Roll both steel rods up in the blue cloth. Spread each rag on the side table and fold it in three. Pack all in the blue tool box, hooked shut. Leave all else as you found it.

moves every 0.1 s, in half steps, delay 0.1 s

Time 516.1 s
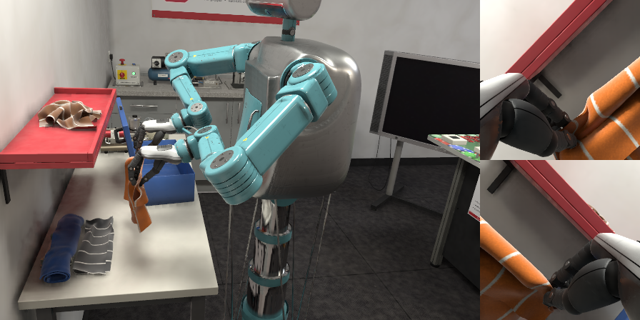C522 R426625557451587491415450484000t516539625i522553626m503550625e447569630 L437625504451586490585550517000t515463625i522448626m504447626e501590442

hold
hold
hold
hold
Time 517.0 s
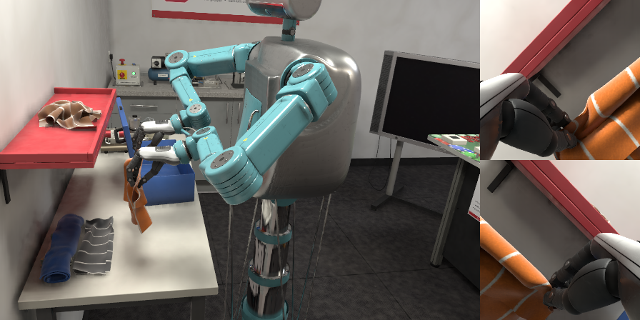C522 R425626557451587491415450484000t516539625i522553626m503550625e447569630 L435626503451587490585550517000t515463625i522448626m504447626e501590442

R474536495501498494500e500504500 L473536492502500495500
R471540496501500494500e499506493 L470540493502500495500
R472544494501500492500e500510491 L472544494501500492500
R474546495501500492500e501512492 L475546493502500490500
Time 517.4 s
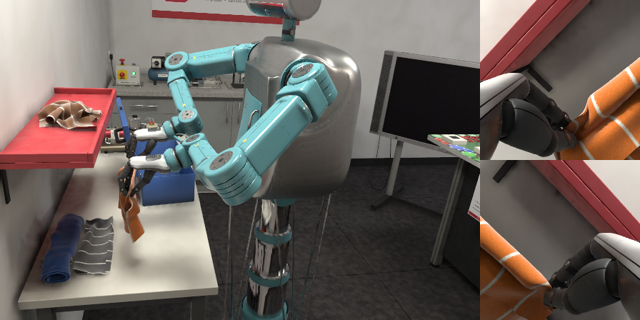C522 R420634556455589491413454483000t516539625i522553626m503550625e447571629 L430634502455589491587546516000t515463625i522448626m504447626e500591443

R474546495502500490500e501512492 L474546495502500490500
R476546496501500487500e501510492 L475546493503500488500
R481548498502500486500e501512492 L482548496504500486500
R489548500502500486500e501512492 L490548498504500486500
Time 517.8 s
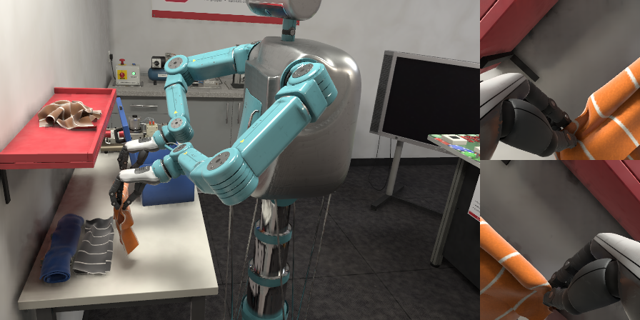C522 R414644555462592493409461483000t516539625i522553626m503550625e448573627 L425644501462592493591539517000t515463625i522448626m504447626e499592445

R505546502503500484500e501512492 L506548501502500486500
R520544504503500484500e502512495 L520544504503500484500
R530540507504500482500 L529540504504500480500
R534536508504500480500 L533536506504500480500
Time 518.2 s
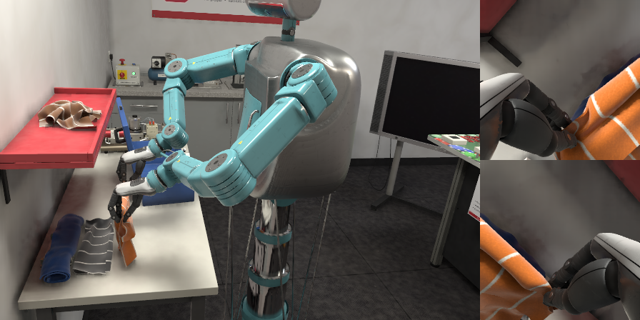C522 R415654555473596495406472482000t516539625i522553626m503550625e448576625 L426654501472596495594528518000t515463625i522448626m504447626e498594447

R536532507504500480500 L537532505503500479500e501500498
R538528508504500480500 L541528507503500479500e501498498
R542526508503500479500 L541524507504500480500e503500497
R542524510503500477500 L542524508505500478500
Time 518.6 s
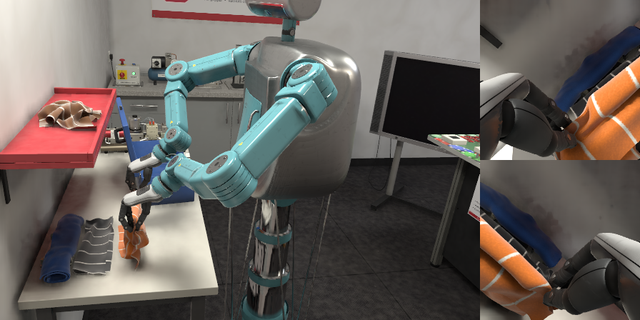C522 R424661557487599497403486481000t516539625i522553626m503549625e449578625 L434661503487599497597513519000t515463625i522448626m504447626e499595447

R542522510505500478500 L544524509503500477500
R542520508505500478500 L542522508503500477500
R544520509503500477500e500498500 L542520508504502476500
R544520509503500477500e498496499 L542518508503500477500
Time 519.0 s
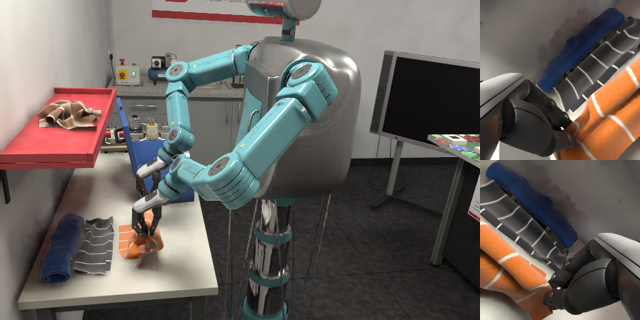C522 R433666559502600500402502481000t516539625i522553626m503549625e449579626 L444666505503600500598497519000t515463625i522448626m504447626e500596447

R538516508504498480500 L538516508504500480500
R532512507505498485500 L533512506503500484500
R522506505503500488500 L523506503503500488500
R514506502501500492500 L514506502501500492500
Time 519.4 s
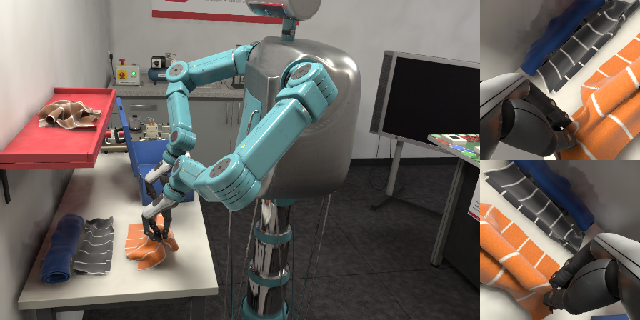C522 R442669561516599503403516481000t516539625i522553626m503549625e449579626 L452669506517598503597483518000t515463625i522448626m504447626e501596447

L506504501
R502500501
hold
hold
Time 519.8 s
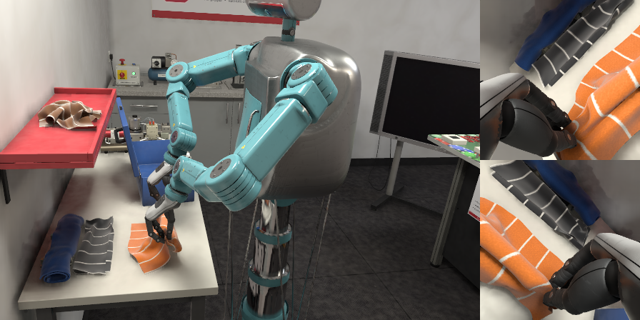C522 R444670561520598504404520481000t516539625i522553626m503549625e449579626 L454670507521598504596479518000t515463625i522448626m504447626e501596447

hold
R497506501 L497504501
R497514503 L497510503
R494520504501500498500 L496518505
R490524507 L492524508e494506513
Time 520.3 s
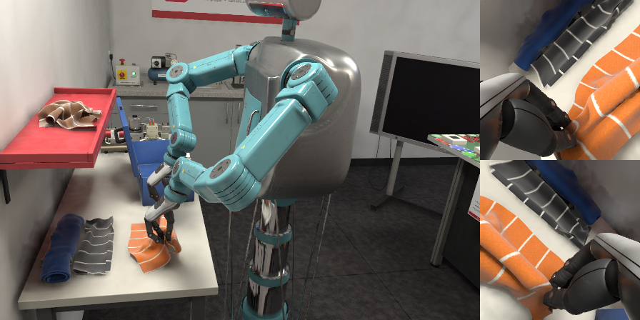C522 R444672561520598504404520481000t516539625i522553626m503549625e449580626 L454671507520598504596479518000t515463625i522448626m504447626e501597447

R490528509500502500500 L490528509499500502500e492508518
R489530510498502504500 L486530511500500504500e494512519
R485530513499500506500 L486530516499500506500
R485530513499500508500 L486528516499500508500
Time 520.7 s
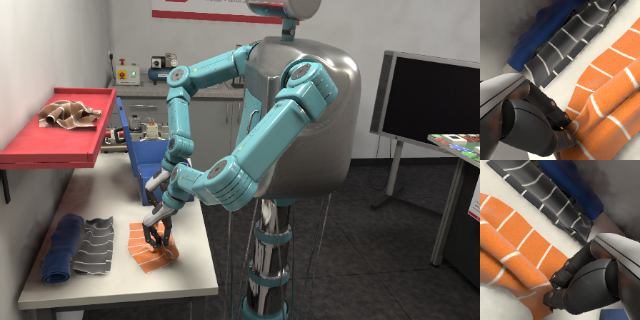C522 R441678563519598503404519482000t516539625i522553626m503549625e451583625 L451678509519598504596481518000t515463625i522448626m504447626e500599451

R488530512499500508500 L489530515499500508500
R493530510499500508500 L493532512499500508500
R499534506497500512500e512524497 L499534508497500512500
R505536504496500514500e516530494 L504536506498500514500
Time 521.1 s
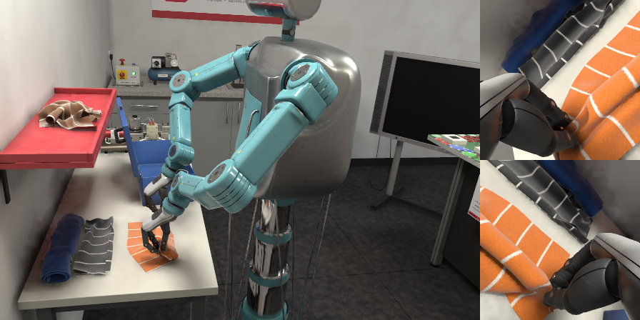C522 R439683565514599503403515482000t516539625i522553626m503549625e453587626 L449683512514599503597486519000t515463625i522448626m504447626e500603456

R509530504496500514500e516528498 L509530504498500514500
R513522506497500512500 L514522504497500512500
R522514505499500508500 L523514503498500510500
R533512506499500506500 L530510502499500508500
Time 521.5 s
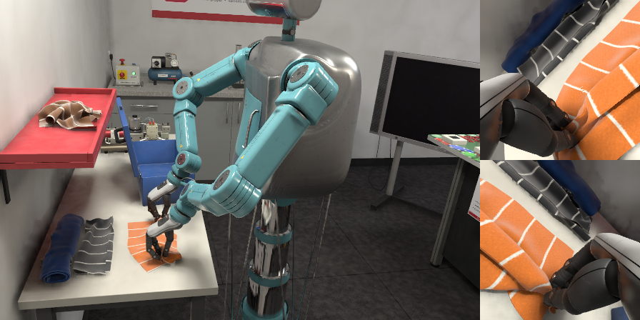C522 R440689566504600500402504482000t516539625i522552626m503549625e456592626 L451690513504600500598496519000t515463625i522448626m504447626e503607459

R537510505499500506500 L535506500499500506500
R534508506500500504500 L533504499
R528506506 L527502499499500502500
R520506504500500500500 L515502500499500502500
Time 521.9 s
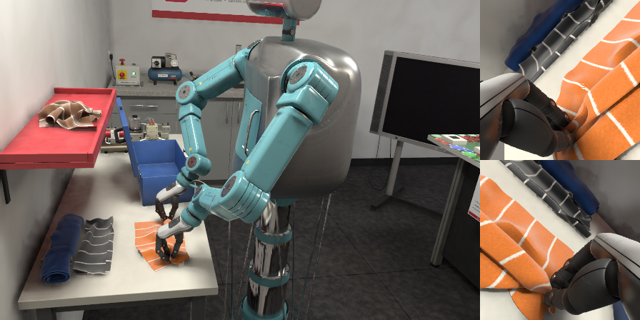C522 R447690567500600500402500481000t516539625i522552626m503549625e458596627 L457691513500600500598500519000t515463625i522448626m504447626e507610457

L509502500
R505506504
hold
hold
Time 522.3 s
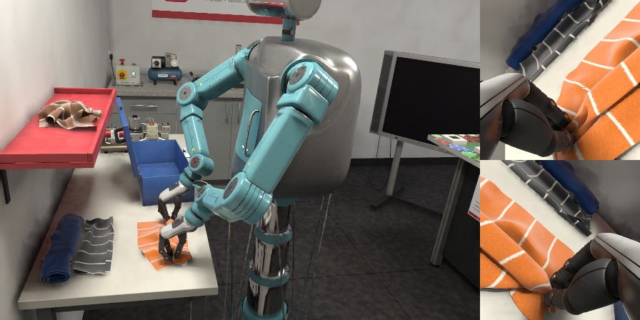C522 R448690567499600499402499481000t516539625i522552626m503549625e459597627 L459691514499600500598501519000t515463625i522448626m504447626e509610457

R503506503
Rt502524490i498484493m501497497 Lt503476490i497515493m501506496
R503508503t500503497i499502499m501511500 L498504499t501495497i499497499m500492499
Rt499482499i500519500m501525501 Lt501516499i500480500m500482500
Rt499475500i497526500m500527501 Lt501523500i502476500m500479500
Rt499472500i498525499m500522500 L500500500t500528500i501480499m500484500
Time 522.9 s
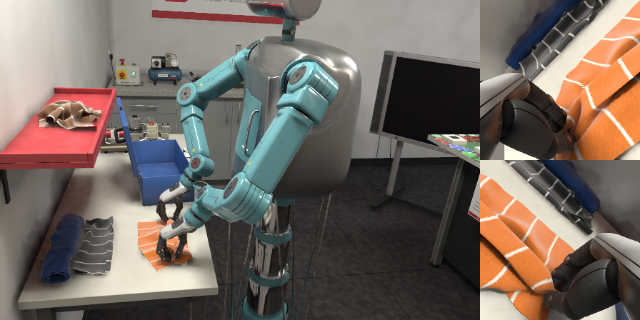C522 R449691567500600499402500481015t516533624i523561626m504565625e460597627 L459691513499600500598501519015t516467624i521438626m504436625e509610457

Rt500485499i497520497m500513499 Lt500522499i500487499m500488500
Rt500495500i497513497m500508500 Lt500515498i500494499m500494500
Rt500501500i499502500 Li500497500
Ri501496501 Lt499501500
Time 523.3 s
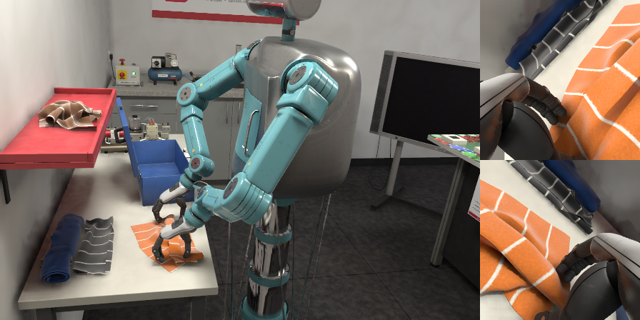C522 R449691567500600500402500481056t515513624i520586624m504582625e460597627 L459691513499600500598501519057t516493623i521421625m504421625e509610457

Rt500504500i501497502m500502500 Lt499494501
Rt500508500i501497501m500499500 Lt500492501
Rt501513499i500494500m500496500 Lt500493501
Rt500498500i500497500 Lt500495501
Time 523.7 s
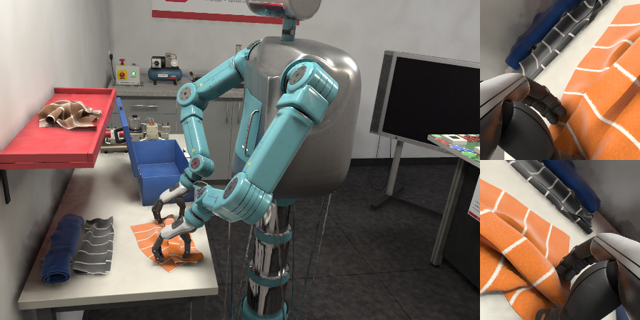C522 R449691567500600500402500481049t515518624i521582626m504583625e460597627 L459691513499600500598501519053t515489624i521420625m504421625e509610457

R500494500499500502500 L500494500499500502500e493494497
R500484500500500504500m500498500e493490501 L501482498t500497500
R498470499500500504500m500499500e489484504 L501470498498500504500t500499500
R496458498499500506500e490482509 L500458496499500506500
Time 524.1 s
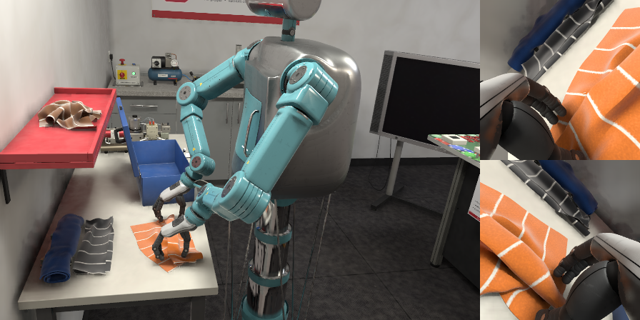C522 R448689567498600499402498481049t515515624i521579625m504579625e459596627 L459689513498600500598502519049t515485625i521420625m504421625e508609456

R494450499499500508500e490480513 L499450493499500508500t500501500
R488444497500498511500e490476513 L498444486498500510500
R482446496499500513500e489478510 L495446482497500512500
R478454495498500510500 L494454480498500510500
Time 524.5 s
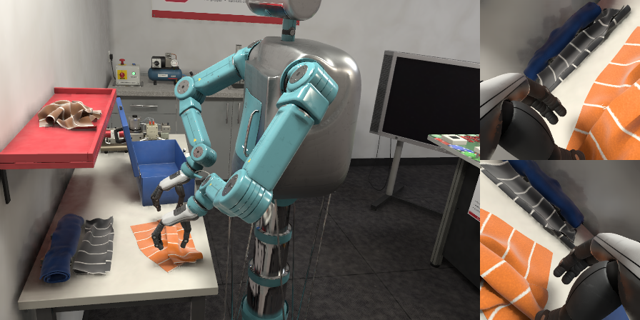C522 R446678567491600499402491481049t515515624i521579625m504579625e457592630 L458678511491600498598509519050t515485625i521420625m504421625e508606452

R480468496499500508500 L495468482499500508500
R484478497 L496478485
R490488498499500502500 L497488492499500502500
hold
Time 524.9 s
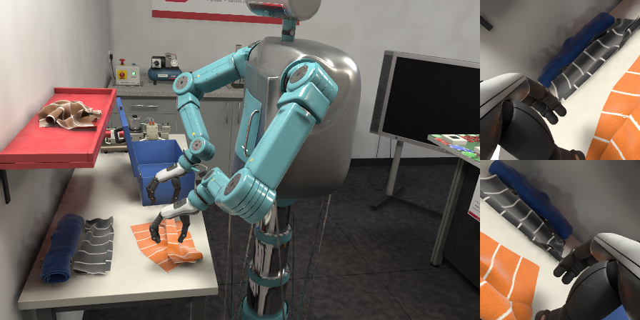C522 R442672566486599498403486481049t515515624i521579625m504579625e455589631 L457671508487599497597514519050t515485625i521420625m504421625e509604447

hold
hold
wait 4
R509504500498500504500 L492506494
R520508500499500508500 L483512490
